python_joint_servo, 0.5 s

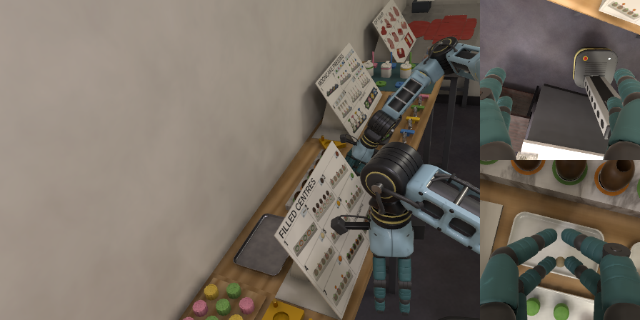R joints 73 73 -103 116 -138 50 -25, 490 -309 915, 50 -2 -87, -4 -100 0, 3, tips 19 -10 130, 19 9 130, -19 13 131, -19 -12 131. L joints 152 75 -128 106 110 -108 119, 394 380 1225, 0 0 -100, 0 -100 0, 112, tips 19 66 131, 19 -66 131, -19 -66 131, -19 66 131. Torso joints 784. Base. Camera 427 865 1823, 30 -77 -56, -95 -23 -19
right.servo_j([1.280, 1.270, -1.798, 2.018, -2.406, 0.869, -0.428])
right.gripper.move(0.003)
right.move_thumb(0.019, -0.010, 0.130)
right.move_index(0.019, 0.009, 0.130)
right.move_middle(-0.019, 0.013, 0.131)
right.move_ring(-0.019, -0.012, 0.131)
left.servo_j([2.654, 1.316, -2.237, 1.855, 1.915, -1.880, 2.077])
left.gripper.move(0.112)
left.move_thumb(0.019, 0.066, 0.131)
left.move_index(0.019, -0.066, 0.131)
left.move_middle(-0.019, -0.066, 0.131)
left.move_ring(-0.019, 0.066, 0.131)
torso.move(0.784)
base.move(0.000, 0.000, 0.000)

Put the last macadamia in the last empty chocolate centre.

right.servo_j([1.364, 1.170, -1.717, 1.634, -2.031, 0.806, -0.856])
right.move_thumb(0.019, -0.011, 0.130)
right.move_index(0.019, 0.009, 0.129)
right.move_middle(-0.019, 0.010, 0.130)
right.move_ring(-0.019, -0.009, 0.130)
